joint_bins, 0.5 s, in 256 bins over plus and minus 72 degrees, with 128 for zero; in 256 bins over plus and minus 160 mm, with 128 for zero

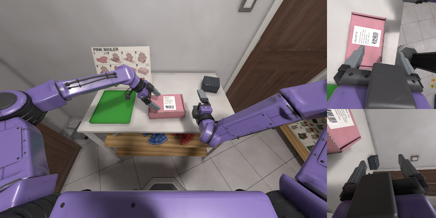R joints 138 28 22 142 -146 -98 84, 509 -180 193, 99 0 -14, 14 0 99, 94. L joints 105 39 73 95 -35 -62 -31, 531 33 164, 1 -61 -79, -100 -1 0, 94. Torso joints 703. Base. Head 0 52. Camera 125 0 612, 61 0 -79, 0 -100 0

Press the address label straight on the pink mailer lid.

128 128 128 128 128 128 128 255 132 138 127 132 132 122 126 255 128 128 128 128 128 128
